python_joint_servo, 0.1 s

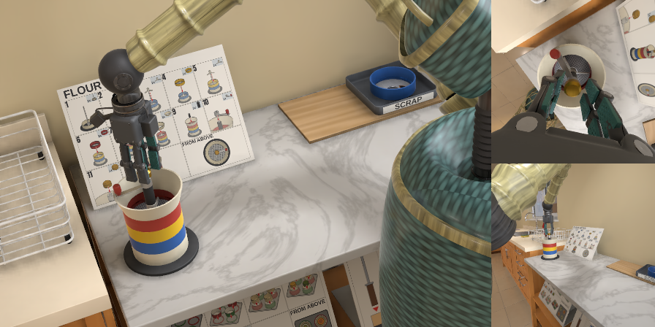R joints 133 13 39 93 -43 -60 34, 781 -27 232, 1 -1 -100, 21 -98 1, 40. Torso joints 628. Camera -258 927 1208, 51 -63 -58, -82 -56 -11
arm.servo_j([2.317, 0.229, 0.682, 1.620, -0.754, -1.042, 0.599])
arm.gripper.move(0.040)
torso.move(0.628)

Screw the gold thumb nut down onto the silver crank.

arm.servo_j([2.269, 0.280, 0.765, 1.618, -0.842, -1.100, 0.204])
torso.move(0.627)
